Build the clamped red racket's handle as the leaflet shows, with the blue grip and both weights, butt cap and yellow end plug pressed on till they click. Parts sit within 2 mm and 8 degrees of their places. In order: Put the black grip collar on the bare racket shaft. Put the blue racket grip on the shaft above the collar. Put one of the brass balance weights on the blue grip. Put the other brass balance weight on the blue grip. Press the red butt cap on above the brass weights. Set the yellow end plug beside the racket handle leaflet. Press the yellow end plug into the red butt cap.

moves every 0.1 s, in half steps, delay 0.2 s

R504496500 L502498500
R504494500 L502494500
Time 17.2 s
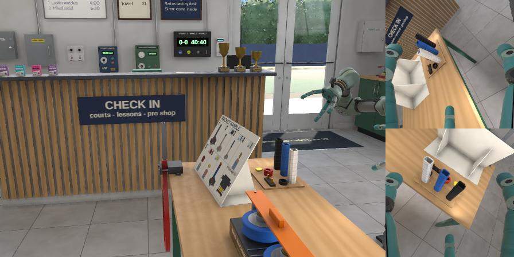C514 R644572623426559466463507593142t500418647i571541647m429541647e712582692 L664586511482548586596528504142t500582647i571459647m429459647e731588431

R504482500e498484500 L502484500e498486502
R502468500e498468500 L504468500e498472502
R502450500e498450500 L504450498e498454500
R504434498e496436500 L504434498e496442500
R504430498e496430500 L504430498e496436500
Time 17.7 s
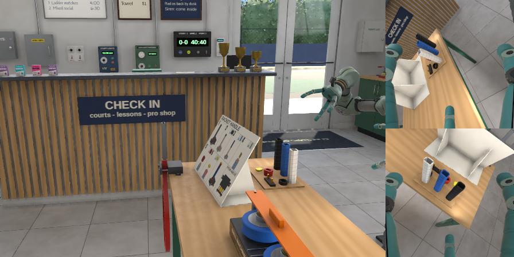C514 R644571623426559466463507593142t500418647i571541647m429541647e712580692 L664584511482548586596528504142t500582647i571459647m429459647e731587431

R504428498e496428500 L502430498e496436500
R502436500e498436500 L502436500e498440502
R502436500e500436500 L502436500e498440502
R502438500e500438500 L504438500e498440502
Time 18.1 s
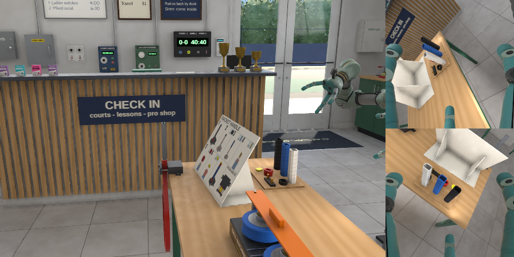C514 R644561623427559466463508593142t500418647i571541647m429541647e711571692 L664575511482548586596528504142t500582647i571459647m429459647e730578431

R504434500e500434500 L504436500e498438502
R504434500e500436500 L504436500e498438502
R504434500e500434500 L504434498e498436502
R504432498e500432500 L502434498e498436502
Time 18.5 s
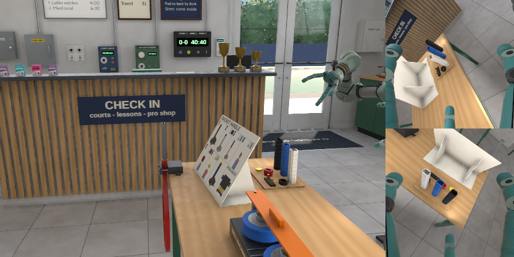C514 R644552623427559466463508593142t500418647i571541647m429541647e711561692 L664565511482548586596528504142t500582647i571459647m429459647e730569431

R504438498e500436500 L502438498e500438502
R504446498e502446500 L502448500e500446502
R504464500e502462498 L504464500
hold
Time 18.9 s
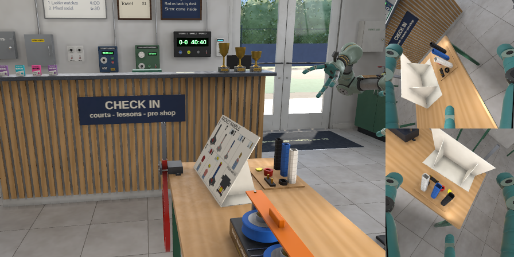C514 R644542623426559466463507593142t500418647i571541647m429541647e711552692 L664556511482548586596528504142t500582647i571459647m429459647e730559431

hold
hold
hold
hold
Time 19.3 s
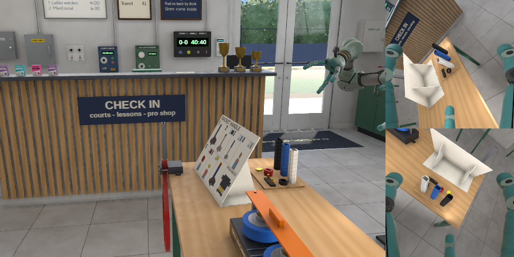C514 R644538623427559466463507593142t500418647i571541647m429541647e712548692 L664552511482548586596528504142t500582647i571459647m429459647e731554431

B500497500
B500493501
B500488502
B501483503
B501478504
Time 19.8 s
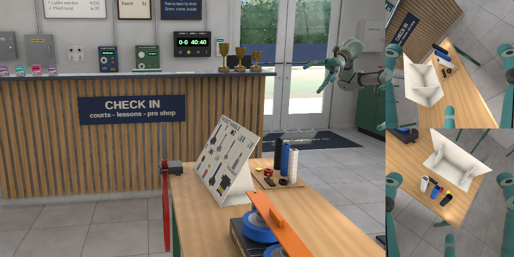C514 R644538624426559466463507593142t500418647i571541647m429541647e711548693 L664552512482547586596528504142t500582647i571459647m429459647e731554432

B501473504
R500498504 B501468505
B501464506
B502460507
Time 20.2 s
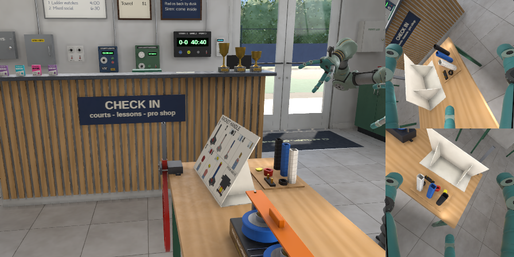C514 R640538629427559466463507592142t500418647i571541647m429541647e707547700 L662552517481548586596528505142t500582647i571459647m429459647e729554440

B502456507
B502451507
B502448508
B502445509
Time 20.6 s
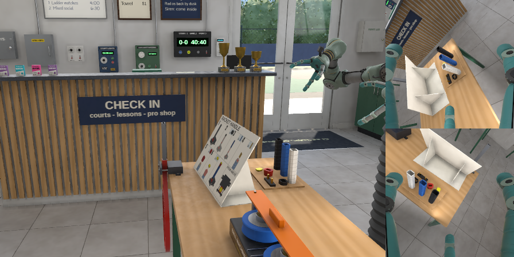C514 R633538643427559464461507592142t500418647i571541647m429541647e698547714 L656552532480548586596528507142t500582647i571459647m429459647e725554454

B502442509
B502438510
B503436510
B503434511
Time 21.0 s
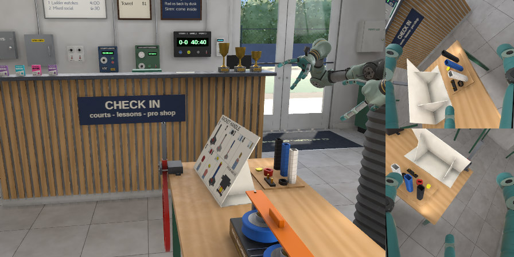C514 R622538660428559462458507591142t500418647i571541647m429541647e686547732 L648552550478548585596528509142t500582647i571459647m429459647e719554473

B503432510
B502431511
B503430511
B503429512
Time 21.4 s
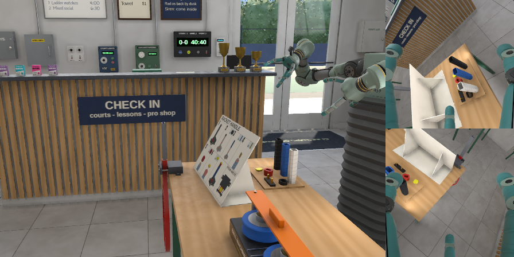C514 R609538681430559460456507589142t500418647i571541647m429541647e671547755 L638552571475548584595528512142t500582647i571459647m429459647e711554497

B503428511
B503428511
B503428511
B503429512
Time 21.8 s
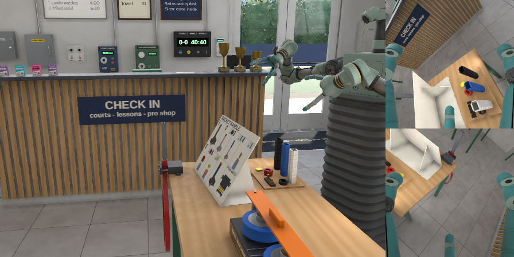C514 R594538703431559458453507588142t500418647i571541647m429541647e654547778 L627552594473548584595528515142t500582647i571459647m429459647e702554522

B503430512
B503431511
B502433510
B502435510
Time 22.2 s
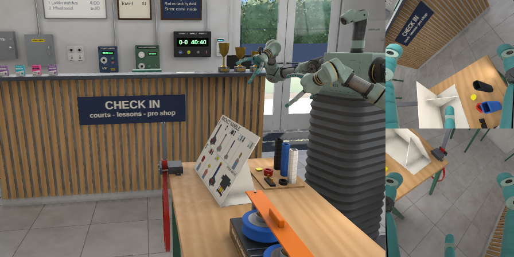C514 R578538724432559456450508586142t500418647i571541647m429541647e635547802 L615552617470548582594528518142t500582647i571459647m429459647e693554547

B503437510
B503439510
B502443509
B502446509
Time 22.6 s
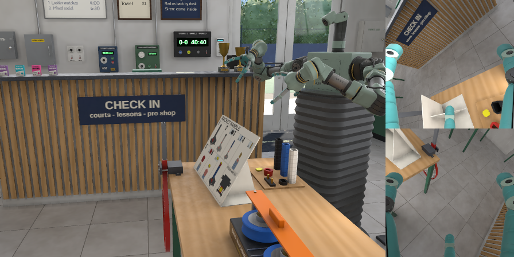C514 R565538741433559454448507585142t500418647i571541647m429541647e618547823 L605551635468548582594528521142t500582647i571459647m429459647e683554569

B502449508
B502453507
B501457507
B501461506
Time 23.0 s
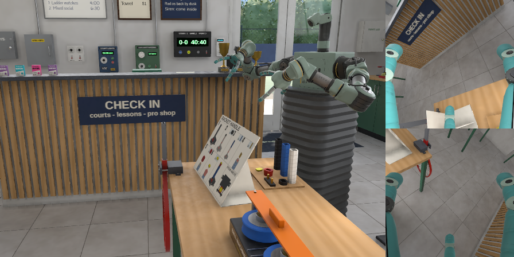C514 R550538759435559452445507583142t500418647i571541647m429541647e603547840 L593552654465548581593528523142t500582647i571459647m429459647e674554588

B501466506
B501471505
B501475504
B501479503
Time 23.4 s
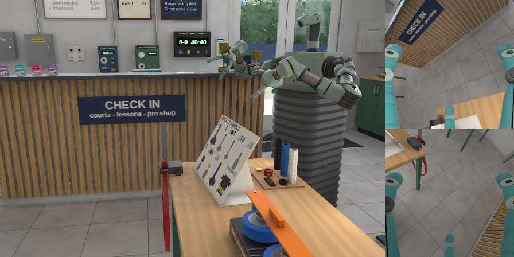C514 R540538771436559451444508582142t500418647i571541647m429541647e592547852 L585551666464548580593528525142t500582647i571459647m429459647e668554602

B501484502
B500489502
hold
B502497502
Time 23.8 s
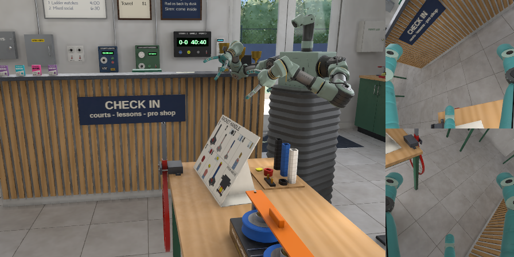C514 R535538776436559450443507582142t500418647i571541647m429541647e585547858 L581552671463548580592528526142t500582647i571459647m429459647e664554609

B505495504
B510489508
B515483512
B521476517
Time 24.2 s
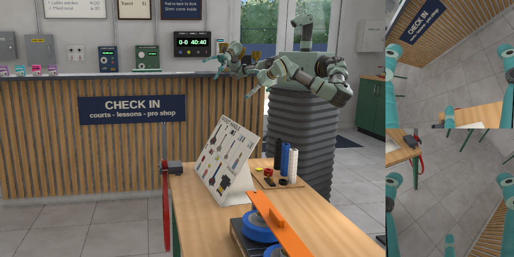C514 R534537776436559450442507581142t500418647i571541647m429541647e583547859 L580551672462547580592528527142t500582647i571459647m429459647e663554610

B526471521
B530466525
B534462528
B538458532
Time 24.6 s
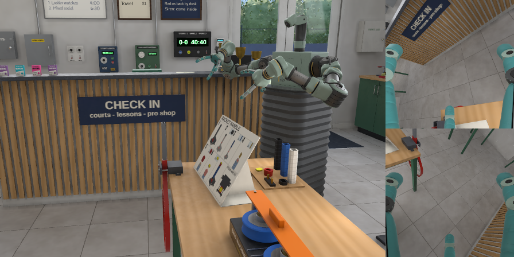C514 R523538774438559448440507579142t500418647i571541647m429541647e566547858 L573551671460547578591528530142t500582647i571459647m429459647e657554613

B542454535
B545451537
B547449539
B549447540
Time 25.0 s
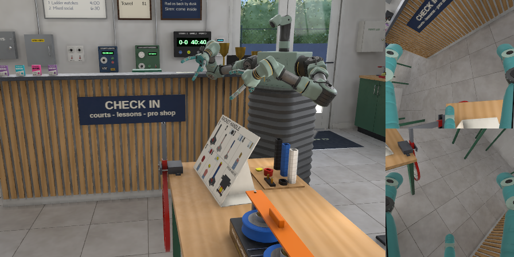C514 R497538765444559442432507573142t500418647i571541647m429541647e535547854 L556551669452548574588528539142t500582647i571459647m429459647e647554618

B551445541
B552444542
B552444542
B551444542
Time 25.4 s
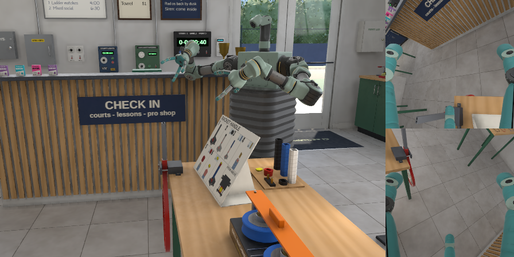C514 R466538752451559436424507565142t500418647i571541647m429541647e495547844 L536551663444548568583528548142t500582647i571459647m429459647e633554623

B550445541
B549447540
B547449538
B544452536
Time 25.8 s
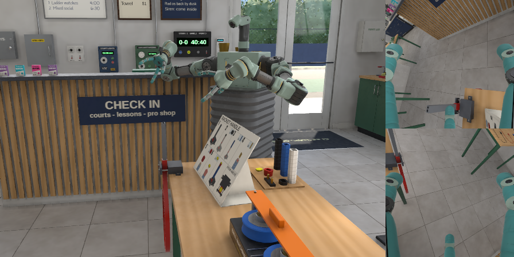C514 R436538735459559430417508555142t500418647i571541647m429541647e454547829 L517552654437548561577528558142t500582647i571459647m429459647e617554626

B541455534
B537459531
B533464527
B528469523
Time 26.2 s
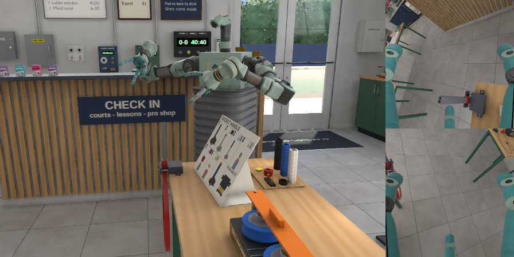C514 R412538716466559427412508547142t500418647i571541647m429541647e419547812 L500552645431548554570528566142t500582647i571459647m429459647e604554627

B524473520
B519478516
B514484512
B508491507
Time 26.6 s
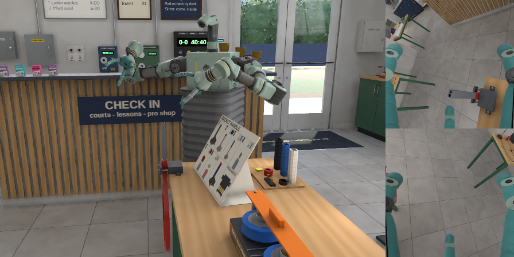C514 R397538703472559424409508540142t500418647i571541647m429541647e398547799 L490552637427548549565528570142t500582647i571459647m429459647e595554627

hold
hold
hold
hold
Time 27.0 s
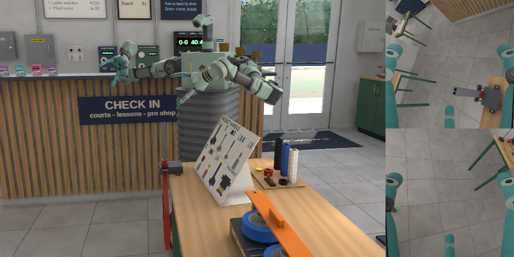C514 R392538698473559424408508538142t500418647i571541647m429541647e391547794 L487552635426548547564528572142t500582647i571459647m429459647e592554627

hold
hold
hold
hold
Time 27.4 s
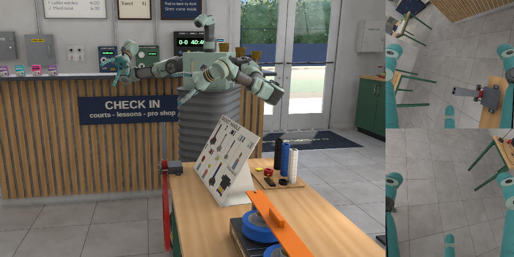C514 R393538698473559424408507538142t500418647i571541647m429541647e391547794 L488551635426548547564528572142t500582647i571459647m429459647e592554627

hold
hold
hold
hold
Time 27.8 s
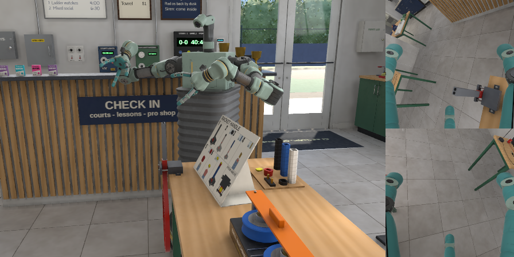C514 R393538698473559424408507538142t500418647i571541647m429541647e391547794 L487552635426548547564528572142t500582647i571459647m429459647e592554627

hold
E510504
E534514
E568529
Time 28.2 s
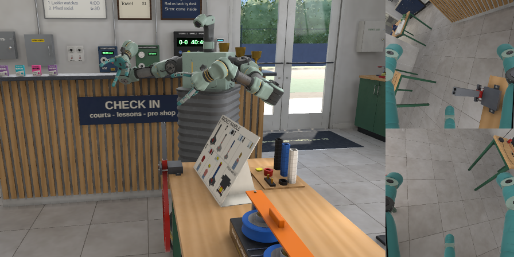C514 R393538698473559424408507538142t500418647i571541647m429541647e391547794 L487552635426548547564528572142t500582647i571459647m429459647e592554627

E602544
E626554
E635558
E626554
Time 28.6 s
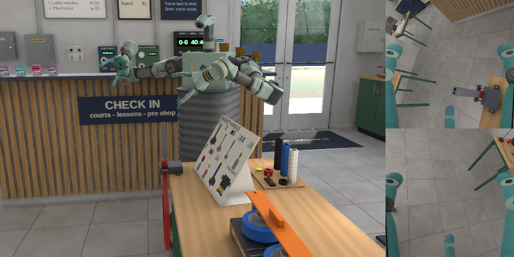C514 R393538698473559424408507538142t500418647i571541647m429541647e391547794 L488552635426548547564528572142t500582647i571459647m429459647e592554627

E602544
E565528
hold
hold
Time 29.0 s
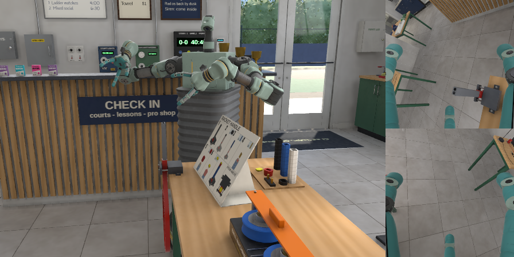C514 R393538698473559424408507538142t500418647i571541647m429541647e391547794 L488552635426548547564528572142t500582647i571459647m429459647e592554627

hold
hold
hold
hold
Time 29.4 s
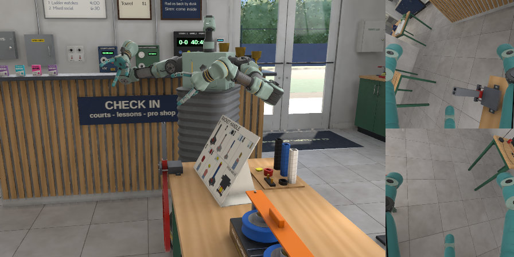C514 R393538698473559424408507538142t500418647i571541647m429541647e391547794 L488552635426548547564528572142t500582647i571459647m429459647e592554627

L520512482500490490500t500497500i497502500m503502500
L538528462498482478500t500488500i490506500m510506500
L556538444498472468500t500488500i490506500m510506500
L566540434498468464500t500490500i490505500m510505500
L574534432498466462500t500494500i490505500m510505500
L576530432498464462500t500495500i490506500m510506500
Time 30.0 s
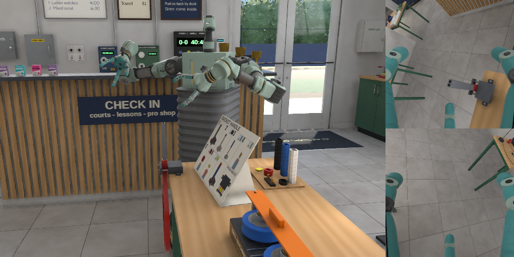C514 R393538698473559424408507538142t500418647i571541647m429541647e391547794 L491555631427554542561523576128t500572647i562464647m438464647e595552627

L580526432498462462500t500495500i491506500m509506500
L584522434498462464500t500494500i491506500m509506500
L588520436498462464500t500493500i491505500m509505500
L592516436498460466500t500492500i496502500m504502500
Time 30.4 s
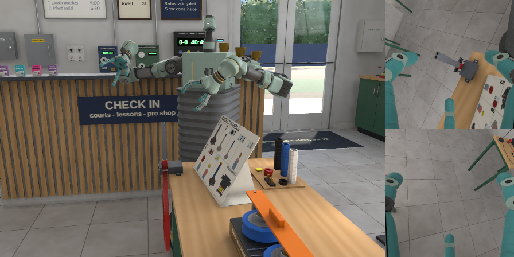C514 R393538698473559424408507538142t500418647i571541647m429541647e391547794 L502561620432568528549513586105t500564647i551471647m449471647e603545628

L594514438498460466500t500491500i496502500m504502500
L598512440498458468500t500491500
L600512442496458468500t500500499i495503500m505503500
L602512446496458468500t500491499i482511497m518511497
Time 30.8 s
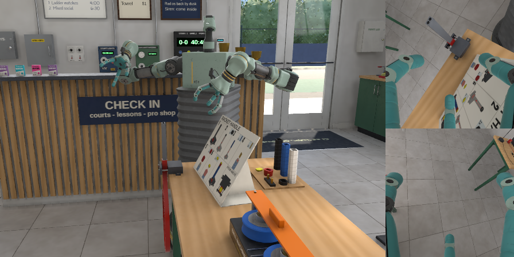C514 R393538698473559424408507538142t500418647i571541647m429541647e391547794 L515564609442580515533506594088t500555647i544475647m456475647e610539630

L604514448496458468500t500498500i498501500m502501500
L606514450496458468500t500497500i504498500m496497500
L608518452496458470500
L612522454494456470500i505497500m495497500
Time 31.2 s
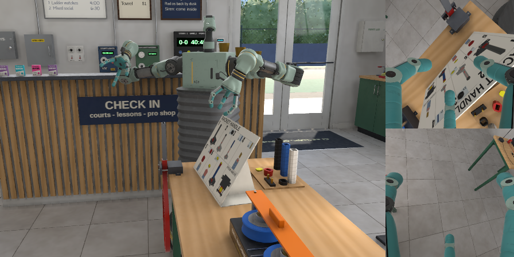C514 R393538698473559424408507538142t500418647i571541647m429541647e391547794 L531567600454589502512504599065t500547646i533481646m467481646e616534633

L614528458494456472500
L616532460494456472500
L618536464492456472500
L618540466492456472500
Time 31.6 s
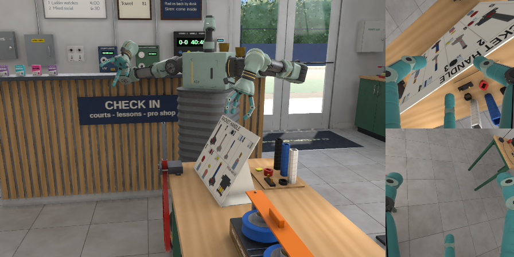C514 R393538698473559424408507538142t500418647i571541647m429541647e391547794 L547570592469595491491506599079t500548646i541476647m459476647e622531637

L620544470492456472500
L620546474490456474500
L618548478490458474500
L610546482490460476500
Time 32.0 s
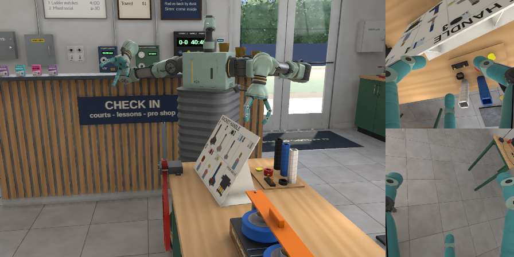C514 R393538698473559424408507538142t500418647i571541647m429541647e391547794 L565577586485597482470512594080t500548646i541476647m459476647e628531641

L580534490492472482500
hold
L520506500498492496500
hold
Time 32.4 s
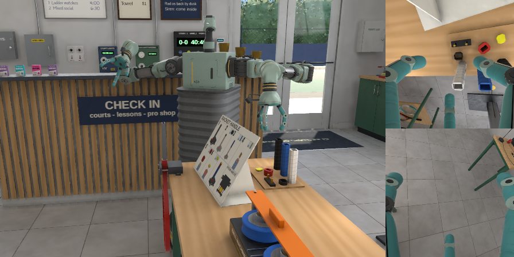C514 R393538698473559424408507538142t500418647i571541647m429541647e391547794 L582584583502597477453522585080t500548646i541476647m459476647e633532645

hold
hold
hold
hold
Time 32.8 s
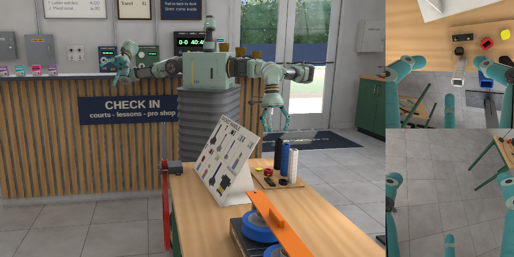C514 R393538698473559424408507538142t500418647i571541647m429541647e391547794 L585585582504597476450523584080t500548646i541476647m459476647e633533645

L502496502
L502494504
hold
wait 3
L508520498504508494500t500492500i493504500m507504500
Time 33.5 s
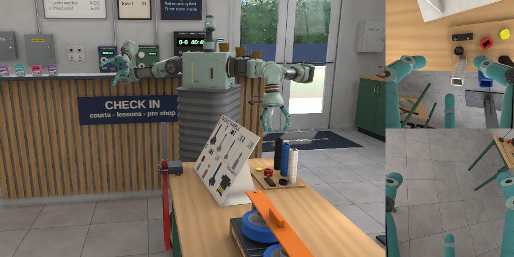C514 R393538698473559424408507538142t500418647i571541647m429541647e391547794 L585585583504597476450523584080t500548646i541476647m459476647e633532645

L518540494510516490500t500488500i490506500m510506500
L532554488518524486500t500488500i490506500m510506500
L542554480526528484500t500489500i489506500m510506500
L548548478532528484500t500496499i495503499m505503499
L550544478538528484500t500487496i483509494m517510494
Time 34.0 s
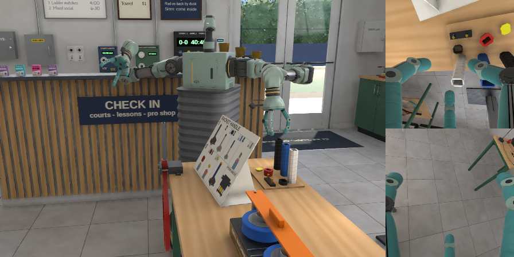C514 R393538698473559424408507538142t500418647i571541647m429541647e391547794 L587589582507598479456522587060t500537647i533481647m467481647e632534645

L544546480540526488500t500498500i497501500m502501500
L538552484542524492500t500491498i488507496m511507496
L526568490534518494500t500504502i504498502m496498502
L516582496524512496500i505498502m496498502
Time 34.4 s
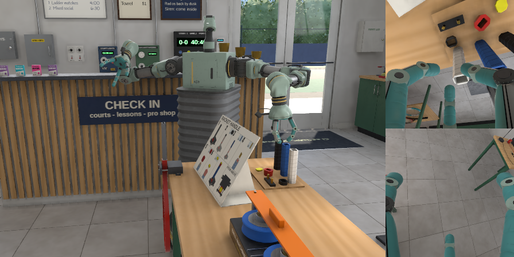C514 R393538698473559424408507538142t500418647i571541647m429541647e391547794 L594597579513599496471508595034t500526644i521488644m479488644e626536640

L508588500i507496503
L504580502
L502556502
hold
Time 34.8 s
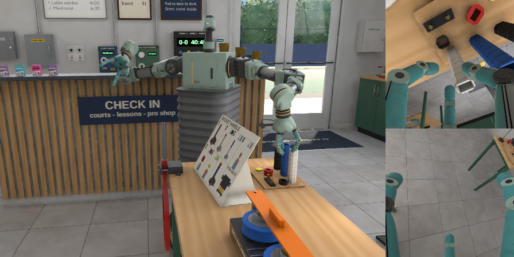C514 R393538698473559424408507538142t500418647i571541647m429541647e391547794 L598608578516598510478493597041t500529646i524486646m475486646e618541635

hold
L500502502
hold
hold
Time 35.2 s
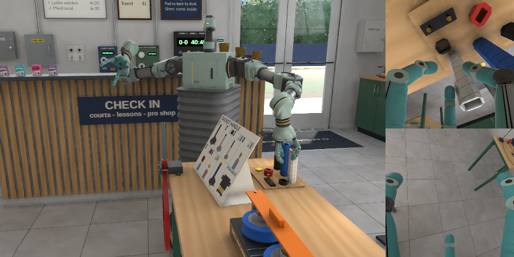C514 R393538698473559424408507538142t500418647i571541647m429541647e391547794 L598615577516598511479493597043t500530646i525485647m475486646e617545635

L496520500
L494542500
L492566500500502502500
L494576500
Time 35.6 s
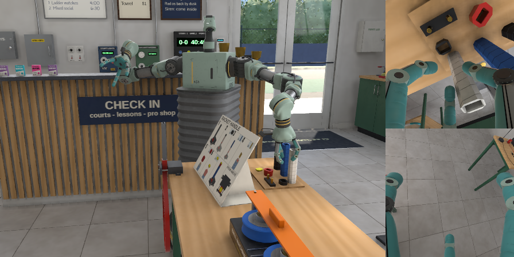C514 R393538698473559424408507538142t500418647i571541647m429541647e391547794 L598617577516598511479493597043t500530646i525485647m475486646e617545635

L498580502
L500576502
L504568504498500500500
L502560504
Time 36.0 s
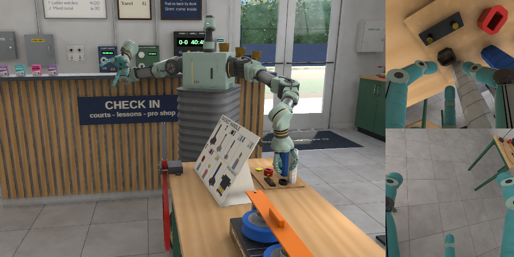C514 R393538698473559424408507538142t500418647i571541647m429541647e391547794 L597628577515598511480492598043t500530646i525485647m475486646e613551634

L504552504
L502544502
L502530500
L502516496500500502500
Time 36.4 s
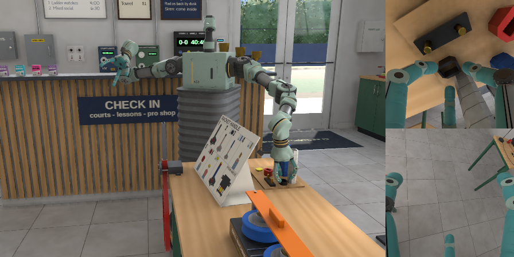C514 R393538698473559424408507538142t500418647i571541647m429541647e391547794 L597638577515598511480493598043t500530646i525485647m475486646e610556634

L500506490498500504500
L500502488498502506500
L500500484496502508500
L500500484496502510500
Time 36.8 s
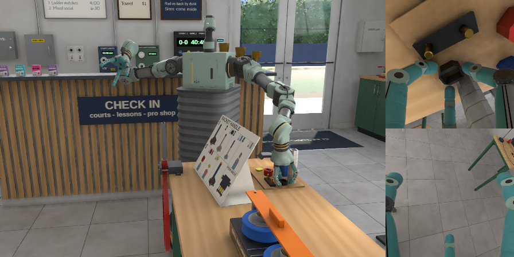C514 R393538698473559424408507538142t500418647i571541647m429541647e391547794 L597641576514598510480493598043t500530646i525486646m475486646e608559634

L498500484494502510500
L496500488494502510500
L498498492
hold
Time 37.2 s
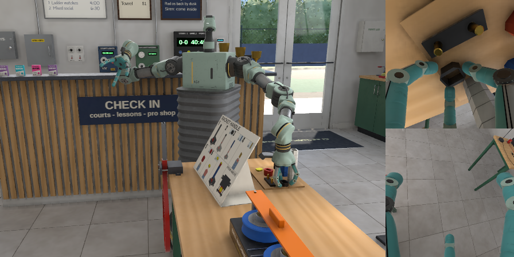C514 R393538698473559424408507538142t500418647i571541647m429541647e391547794 L597642574510599508481494598043t500530646i525486646m475486646e606559634

Li501499500
Lt500496500i497502500m503502500
Li496502500m504502500
Lt500496500m504502500
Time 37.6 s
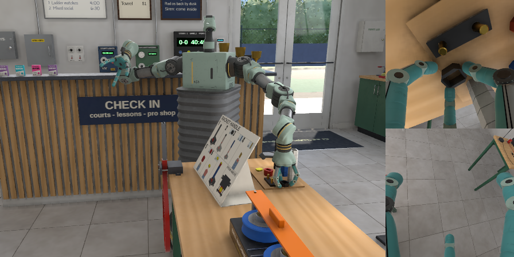C514 R393538698473559424408507538142t500418647i571541647m429541647e391547794 L596642572508599507482495598043t500530646i525485646m475486646e606559634

Lt500501500i496502500m499500500
Li496502500m499500500
L500498502i496502500
Li496502500
